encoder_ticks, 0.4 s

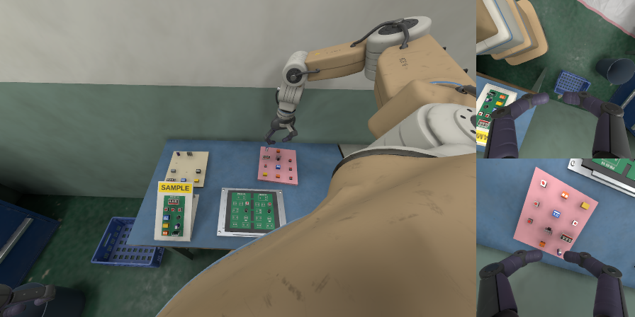R joints 99 66 -123 93 -65 2 52, 339 -490 126, -1 0 -100, 43 90 0, 30, tips 0 -27 130, 0 19 131. L joints 109 43 -118 124 -70 3 60, 320 287 200, 0 0 -100, 31 95 0, 19, tips 0 18 130, 0 -17 130. Torso joints 597. Base. Head -40 53. Camera 74 -49 659, 46 -39 -80, -64 -77 0
3176,2801,648,3107,1308,2072,2636,30,0,-27,130,0,19,131,3293,2541,701,3460,1251,2084,2731,19,0,18,130,0,-17,130,597,0,0,2048,1594,2647

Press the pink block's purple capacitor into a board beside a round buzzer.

3123,2751,661,3017,1342,2092,2708,15,0,-17,127,0,9,127,3294,2541,701,3460,1250,2084,2731,19,0,18,130,0,-17,130,597,0,0,2048,1595,2647
